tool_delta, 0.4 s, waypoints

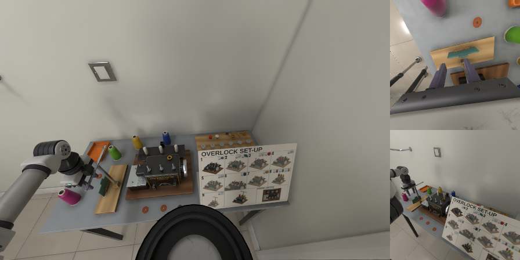R -444 577 246, 0 100 0, -9 0 100, 42. Base. Camera 715, 0 72 69, 100 0 0

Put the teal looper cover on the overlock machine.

R501523535 B499500500
